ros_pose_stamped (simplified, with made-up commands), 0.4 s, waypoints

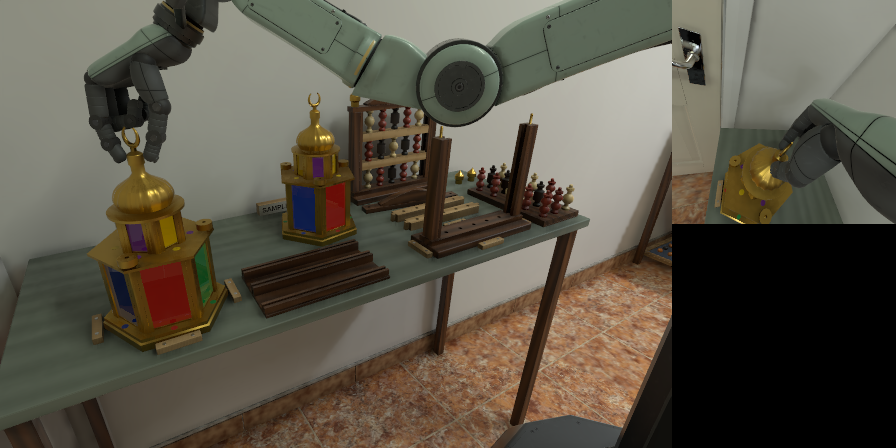R 853 -211 274, 5 19 -98, 97 -23 0, 13, tips 20 33 149, 21 76 150, 8 54 84, -13 50 75. Base. Camera 679 383 423, -16 -89 -43, -98 19 -1
pose: {position: {x: 0.8530, y: -0.2114, z: 0.2744}, orientation: {x: -0.781, y: -0.617, z: -0.076, w: 0.059}}
gripper: {position: 0.0133}
thumb: {thumb_x: 0.0199, thumb_y: 0.0326, thumb_z: 0.1487}
index: {index_x: 0.0214, index_y: 0.0762, index_z: 0.1505}
middle: {middle_x: 0.0084, middle_y: 0.0538, middle_z: 0.0836}
ring: {ring_x: -0.0135, ring_y: 0.0498, ring_z: 0.0748}
base: {forward: 0.0000, left: 0.0000, turn_left: 0.000}

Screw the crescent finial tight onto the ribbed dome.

pose: {position: {x: 0.8531, y: -0.2115, z: 0.2750}, orientation: {x: -0.782, y: -0.616, z: -0.076, w: 0.059}}
gripper: {position: 0.0000}
thumb: {thumb_x: 0.0045, thumb_y: 0.0432, thumb_z: 0.1478}
index: {index_x: 0.0362, index_y: 0.0659, index_z: 0.1492}
middle: {middle_x: 0.0084, middle_y: 0.0538, middle_z: 0.0827}
ring: {ring_x: -0.0135, ring_y: 0.0498, ring_z: 0.0740}
base: {forward: 0.0002, left: 0.0000, turn_left: 0.000}
